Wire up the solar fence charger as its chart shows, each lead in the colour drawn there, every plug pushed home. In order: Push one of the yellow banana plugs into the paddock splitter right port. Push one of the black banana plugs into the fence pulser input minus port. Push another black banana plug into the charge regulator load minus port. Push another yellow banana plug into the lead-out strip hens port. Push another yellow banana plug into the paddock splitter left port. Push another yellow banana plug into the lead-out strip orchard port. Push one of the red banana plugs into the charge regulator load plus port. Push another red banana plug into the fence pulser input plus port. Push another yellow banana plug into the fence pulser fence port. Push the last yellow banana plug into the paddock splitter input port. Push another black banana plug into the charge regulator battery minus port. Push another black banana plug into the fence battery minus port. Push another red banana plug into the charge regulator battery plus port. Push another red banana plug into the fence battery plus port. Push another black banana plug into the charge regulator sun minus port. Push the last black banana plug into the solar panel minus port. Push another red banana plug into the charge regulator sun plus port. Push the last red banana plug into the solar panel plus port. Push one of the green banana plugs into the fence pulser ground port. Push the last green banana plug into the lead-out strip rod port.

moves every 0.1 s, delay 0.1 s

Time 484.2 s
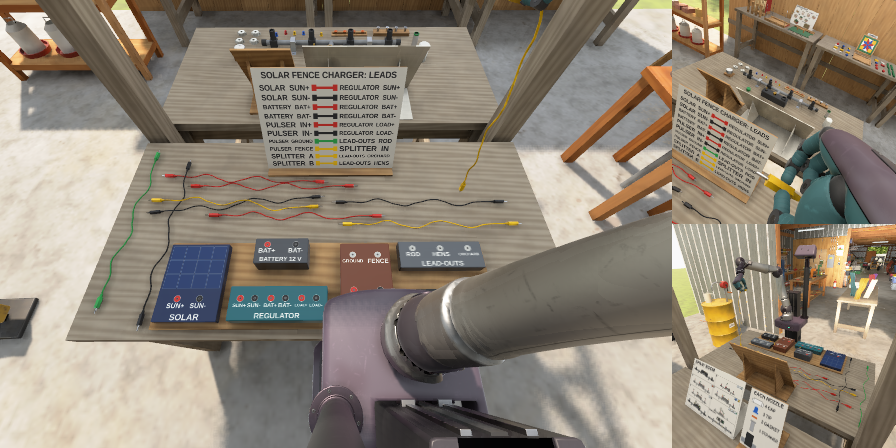C562 R566551373466594496489500599000t518535606i519556608m506545563r490543556l478541551e557527270 E500562

hold
hold
hold
hold
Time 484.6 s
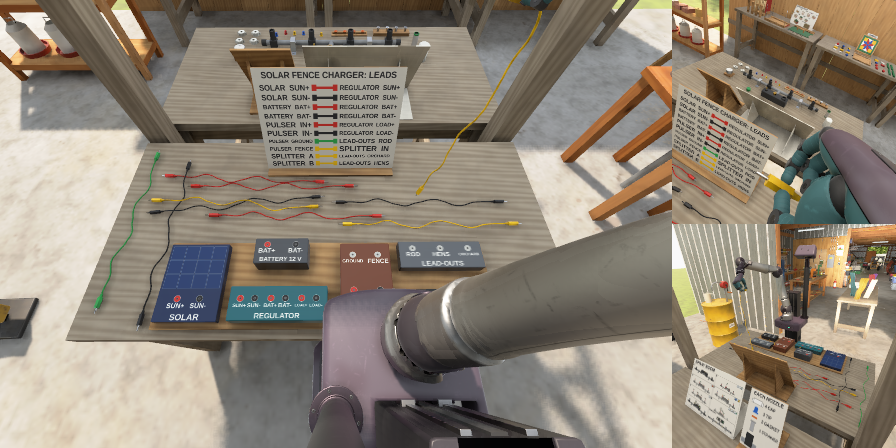C562 R566551373466594496489500599000t518535606i519556608m506545563r490543556l478541551e557527270 E500562

hold
hold
hold
hold
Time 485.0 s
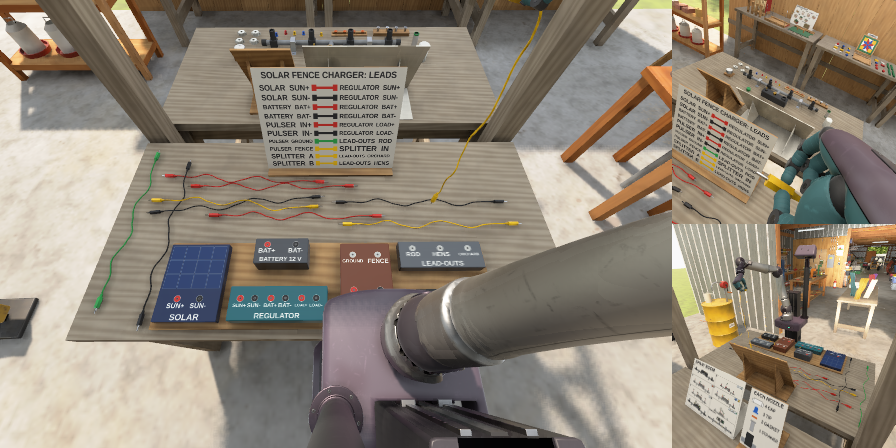C562 R566551373466594496489500599000t518535606i519556608m506545563r490543556l478541551e557527270 E500562

hold
hold
R502499508
R504499517
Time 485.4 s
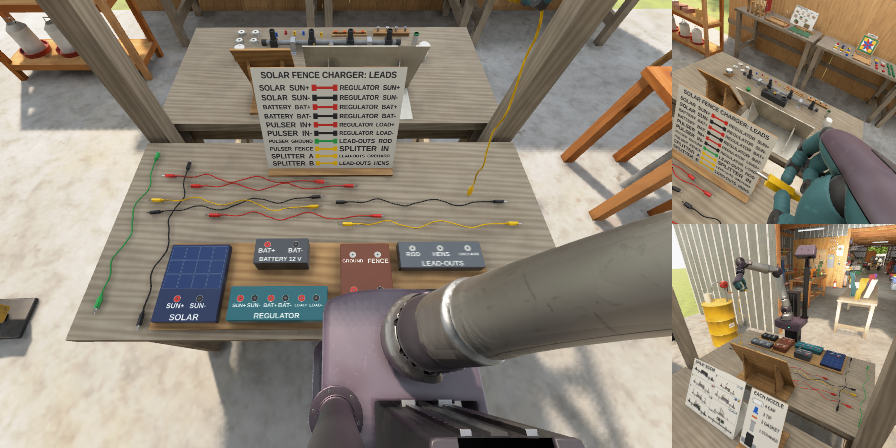C562 R566551373466594496489500599000t518535606i519556608m506545563r490543556l478541551e557527270 E500562

R506499524
R507500526
R507500527
R506500526
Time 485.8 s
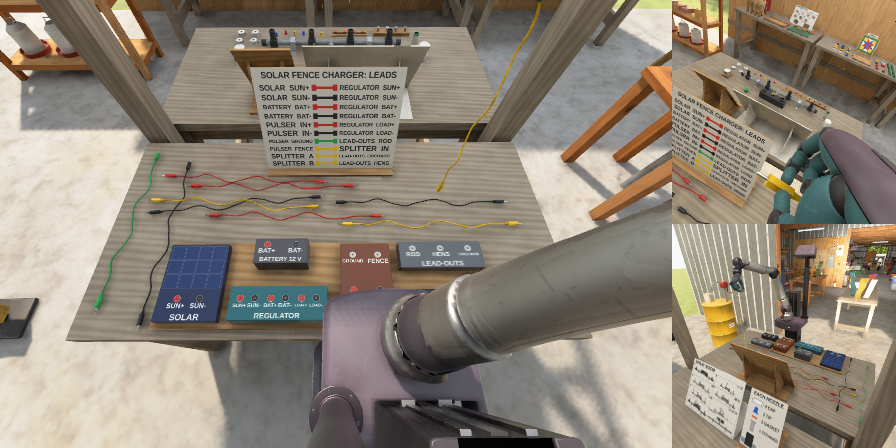C562 R568551381466594495489501599000t518535606i519556608m506545563r490543556l478541551e566530277 E500562

R506500526
R505499526
R506499526
R505499526
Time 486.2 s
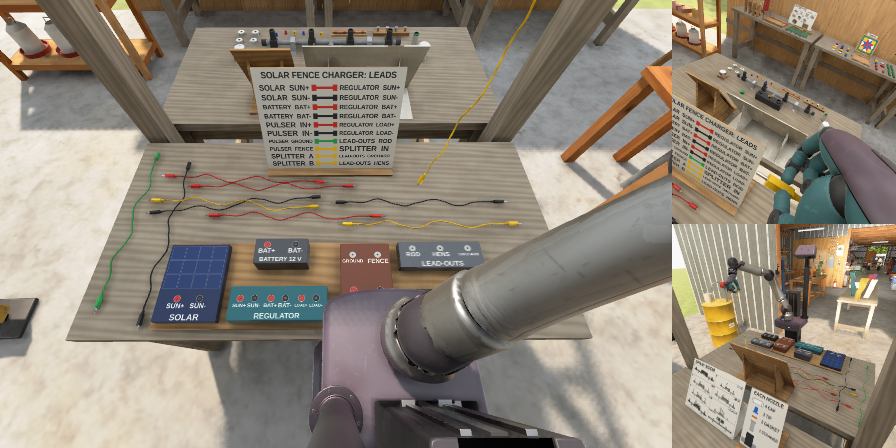C562 R570551391466594495489501599000t518535606i519556608m506545563r490543556l478541551e572534287 E500562

R506499526
R505500526
R505504524
R504510521
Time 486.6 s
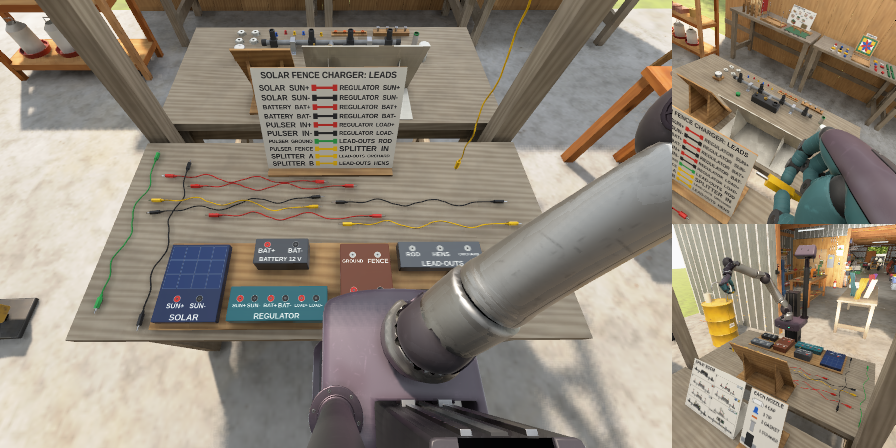C562 R573552400466594496489501599000t518535606i519556608m506545563r490543556l478541551e574539298 E500562

R503520513
R502530504
R500540495
R499545489
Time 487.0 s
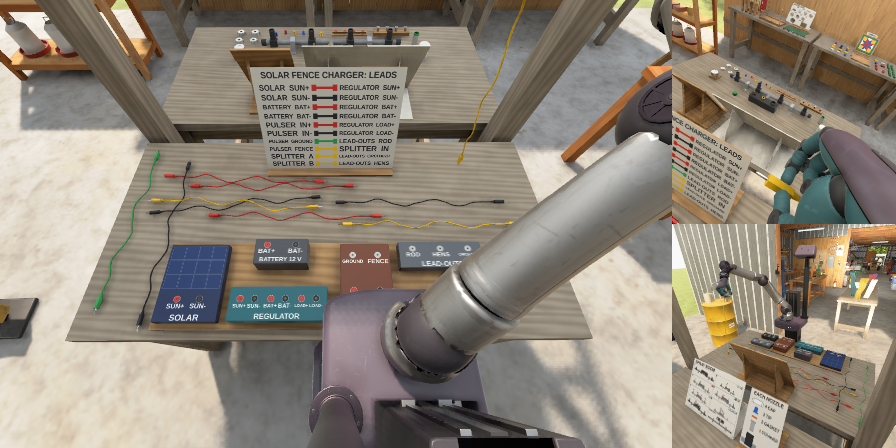C562 R574559404466594495489501599000t518535606i519556608m506545563r490543556l478541551e576540298 E500562

R498542488e506494475
R498533490
R498520493
hold
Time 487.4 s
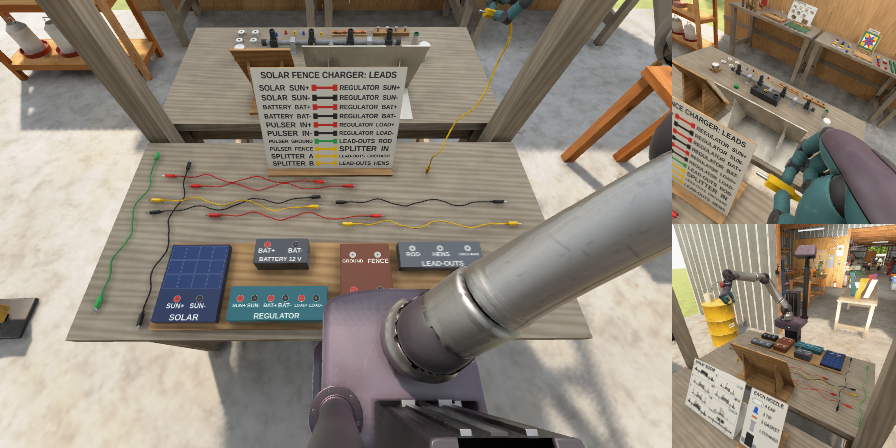C562 R573573401466594496489501599000t518535606i519556608m506545563r490543556l478541551e577538291 E500562

hold
hold
Rt502520490i506478476
hold
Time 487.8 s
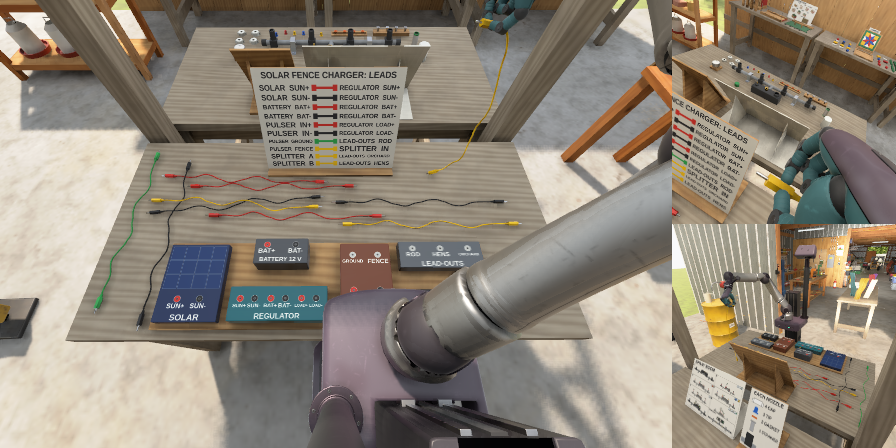C562 R573574401466594496489500599000t518535606i519556608m506545563r490543556l478541551e578538290 E500562

hold
hold
hold
hold
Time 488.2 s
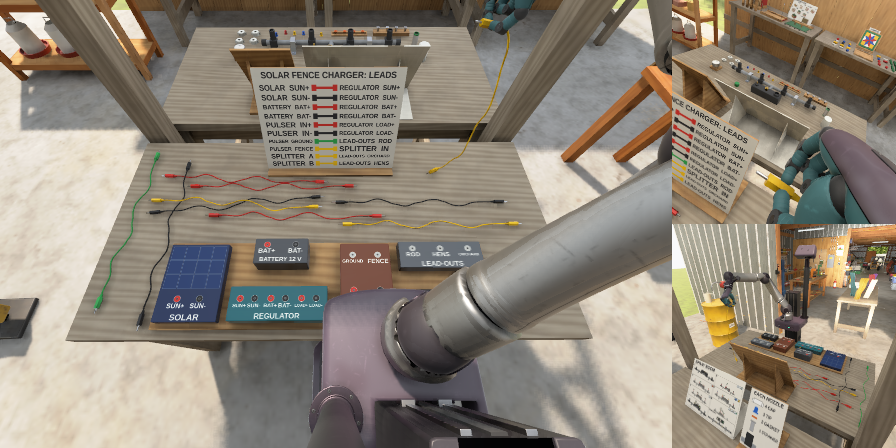C562 R573574401466594496489500599000t519535606i519556607m506545563r490543556l478541551e578538290 E500562

B500502500
B498508500
R498499498 B495519500
B492531500
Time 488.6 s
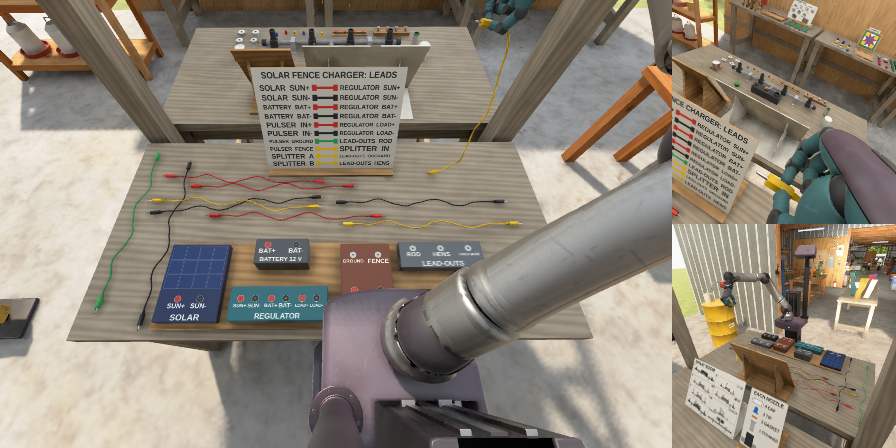C562 R573574401466594496489501599000t519535606i519556607m506545563r490543556l478541551e575538290 E500562

B490542500
B488551500
B486558500
B485562500
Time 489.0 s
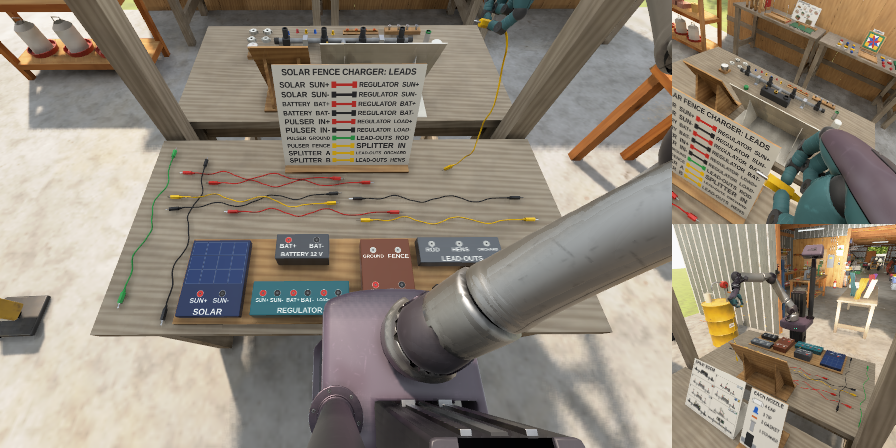C562 R572574401466594496489501599000t519535606i519556607m506545563r490543556l478541551e573538289 E500562

B485563500
B485562500
B486559500
B487554500
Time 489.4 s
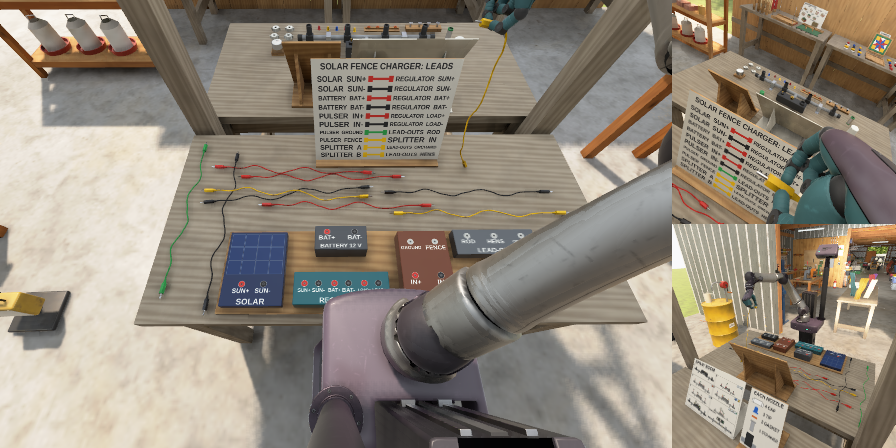C562 R573574401466594496489501599000t519535606i519556607m506545563r490543556l478541551e575538290 E500562

B489546500
B491537500
B494526500
B497514500
